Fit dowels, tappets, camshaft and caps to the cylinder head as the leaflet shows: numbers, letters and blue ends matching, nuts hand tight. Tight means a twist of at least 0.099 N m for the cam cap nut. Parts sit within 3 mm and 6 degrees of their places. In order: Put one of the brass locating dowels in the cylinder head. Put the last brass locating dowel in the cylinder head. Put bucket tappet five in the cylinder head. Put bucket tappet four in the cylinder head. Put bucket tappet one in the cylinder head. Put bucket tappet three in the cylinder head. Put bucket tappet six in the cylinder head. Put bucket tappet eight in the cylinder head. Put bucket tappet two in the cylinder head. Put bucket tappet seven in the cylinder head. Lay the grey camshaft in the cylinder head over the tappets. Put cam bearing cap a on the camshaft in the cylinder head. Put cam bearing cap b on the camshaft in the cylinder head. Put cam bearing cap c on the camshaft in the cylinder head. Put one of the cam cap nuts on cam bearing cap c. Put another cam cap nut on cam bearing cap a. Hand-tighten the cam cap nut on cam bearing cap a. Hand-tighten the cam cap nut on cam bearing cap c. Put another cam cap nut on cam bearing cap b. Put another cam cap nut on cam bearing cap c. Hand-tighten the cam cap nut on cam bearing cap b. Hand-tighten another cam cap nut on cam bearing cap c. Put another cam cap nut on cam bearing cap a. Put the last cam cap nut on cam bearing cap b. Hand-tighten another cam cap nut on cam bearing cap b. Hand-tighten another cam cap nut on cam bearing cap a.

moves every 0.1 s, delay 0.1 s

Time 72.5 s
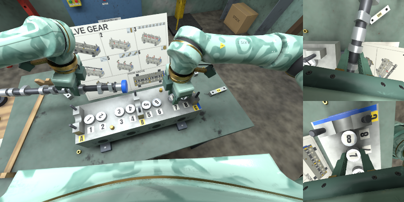C561 R520598311500600500527500404034e593547307 L431595316477597498494500600022e381541280 E497561

hold
R501500498500500500512
hold
hold
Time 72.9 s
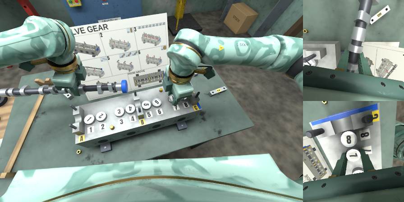C561 R521599311500600500527500404035e593548307 L431595316477597498494500600022e381541280 E497561

hold
R500495499
R500488499
R502475501500497500500 L501483499
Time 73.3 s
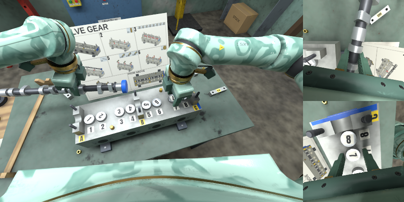C561 R520598311500600500527500404046e593547307 L431595316477597498494500600022e381541280 E497561

R504461505500491500500 L501466499
R508457512500481500500 L510456498
R514463521500468500500 L524459495500499502500
R518474526500459500500 L537468493500497502500
